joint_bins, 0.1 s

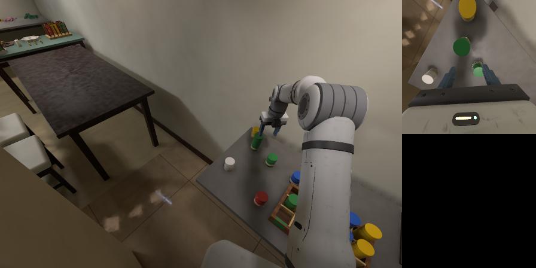R joints -12 46 76 0 58 -14, 691 140 169, 0 0 -100, 45 -89 0, 64. Torso joints 539. Base. Camera -3 185 773, 64 30 -71, 42 -91 0

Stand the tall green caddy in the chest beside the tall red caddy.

126 135 118 128 130 130 148 128 128 128 128
